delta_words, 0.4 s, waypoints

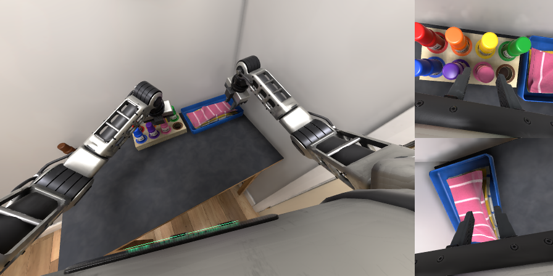R 107 439 503, -12 96 26, 43 29 -86, 36. L -198 446 403, -14 92 37, 94 0 35, 46. Base. Head -12 55. Camera 1313, 0 82 57, 100 0 0

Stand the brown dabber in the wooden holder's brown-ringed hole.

R right 0 L left 51 up 34 near 32 tipaway 0 B500500500 E500500
